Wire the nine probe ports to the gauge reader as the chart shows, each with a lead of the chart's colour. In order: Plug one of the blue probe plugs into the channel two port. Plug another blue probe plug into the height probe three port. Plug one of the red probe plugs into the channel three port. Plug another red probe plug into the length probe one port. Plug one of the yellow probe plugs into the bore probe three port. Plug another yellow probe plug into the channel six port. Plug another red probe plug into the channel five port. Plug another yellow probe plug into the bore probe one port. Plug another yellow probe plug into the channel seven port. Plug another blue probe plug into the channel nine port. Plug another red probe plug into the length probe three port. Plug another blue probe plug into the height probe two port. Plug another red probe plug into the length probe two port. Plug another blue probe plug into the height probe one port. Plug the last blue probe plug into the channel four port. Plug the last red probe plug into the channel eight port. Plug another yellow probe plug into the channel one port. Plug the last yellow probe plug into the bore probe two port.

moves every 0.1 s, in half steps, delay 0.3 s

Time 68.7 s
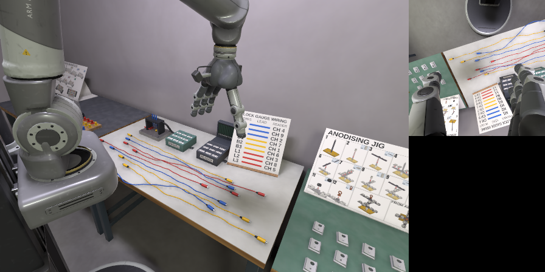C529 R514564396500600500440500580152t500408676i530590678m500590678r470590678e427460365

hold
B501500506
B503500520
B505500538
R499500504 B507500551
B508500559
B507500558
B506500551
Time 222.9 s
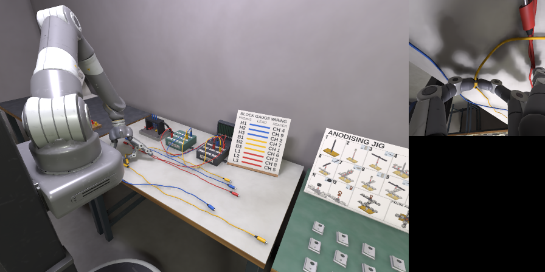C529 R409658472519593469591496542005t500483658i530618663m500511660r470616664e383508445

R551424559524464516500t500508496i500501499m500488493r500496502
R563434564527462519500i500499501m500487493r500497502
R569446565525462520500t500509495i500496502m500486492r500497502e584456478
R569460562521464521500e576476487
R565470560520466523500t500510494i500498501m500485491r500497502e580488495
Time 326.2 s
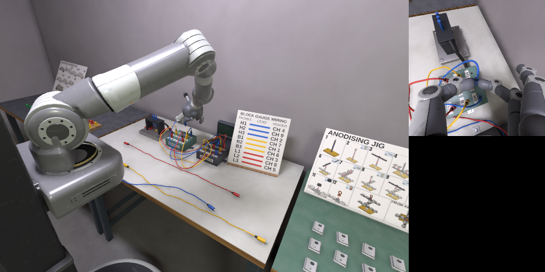C529 R480631530466578552583499556005t500484658i530594677m500512661r470594676e493521412

R500538500
R502528499
R502518499
R500510500
R499508498
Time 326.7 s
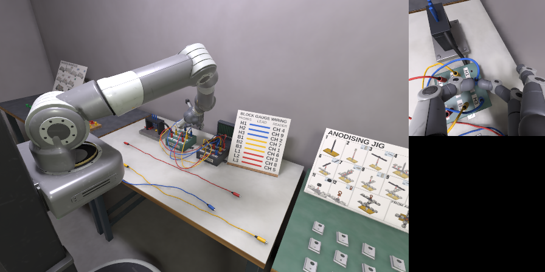C529 R480641531463578551583503556005t500484658i530594677m500512661r470594676e495531415

R499506498t500506497i500501499m500489493
R500504500
R500504500
R502504499
R502504499t500507496m500487492
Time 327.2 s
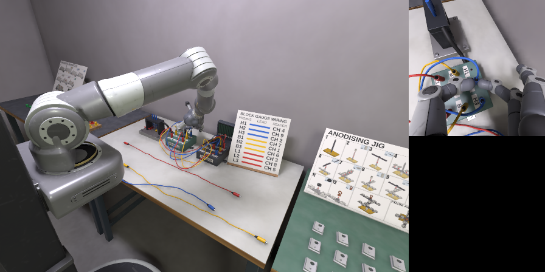C529 R480643531463578551583503556005t500484658i530594676m500512661r470594676e495532416

R502504499t500509495m500485491
Rt500510494m500483489
Rt500511494m500481488
Rt500512493m500479486
Rt500513492m500478485
R502502499489498493500
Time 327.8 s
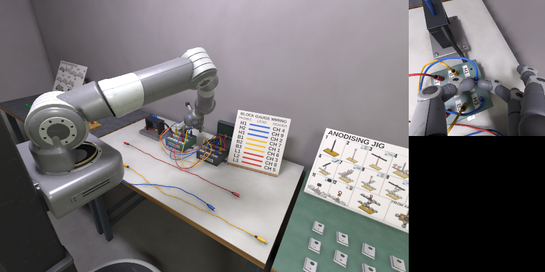C529 R480644530463578551583502556005t500484658i530595676m500512661r470594676e495533416

R500500497480498486500
R497498500477500483500
R499498498477500483500
R502498499477500483500
R503498500476500481500
R500498500477498480500
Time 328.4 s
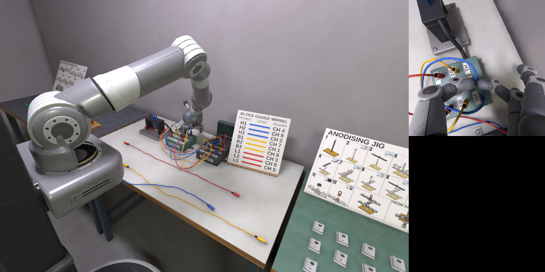C529 R480644530471587539583502556005t500484658i530595676m500512660r470594676e488526423

R500498503477498480500
R500498503477500480500
R497498503477500480500
R497498503479500481500
R497498503479500481500
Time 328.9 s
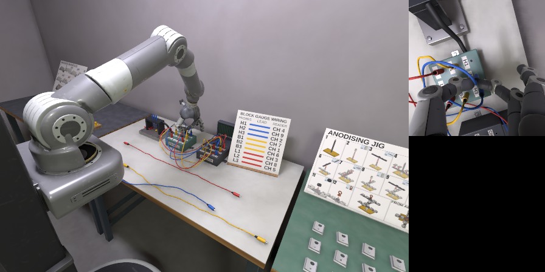C529 R481644529488598517582500557005t500484659i530595676m500512661r470594676e468520439

R498498501477500480500
R497498503477502480500
R497500503477502480500
R500500503479500481500
R498502501487500488500
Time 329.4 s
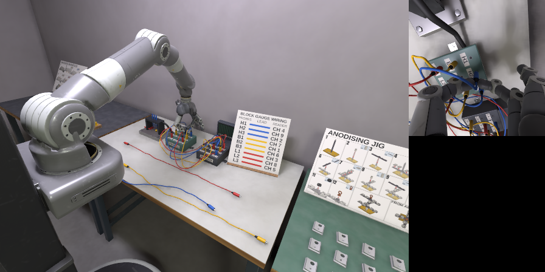C529 R481643529505600497583497556005t500484659i530595676m500512661r470594676e453524450

R500506500
hold
hold
hold
R499512498t500515490m500476483
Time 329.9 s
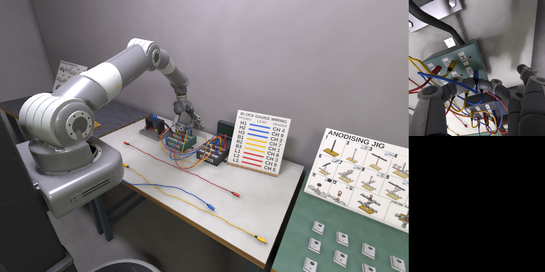C529 R481643530514598487583496556005t500484658i530595676m500512661r470594676e447530455

R500518497t500518488m500471479
R500522497t500519488m500471478
R500524497m500470478
R500520497
hold
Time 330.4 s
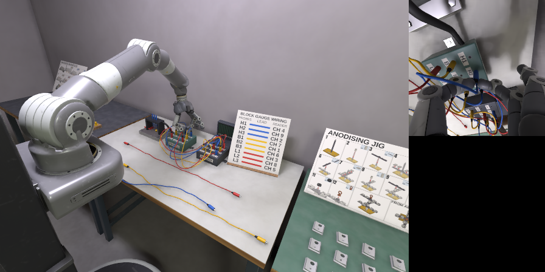C529 R481644530515598487583495556005t500484658i530595676m500512660r470594676e447531455

hold
R500510497
R500506497
R500500497
R497496497
R499494498
hold
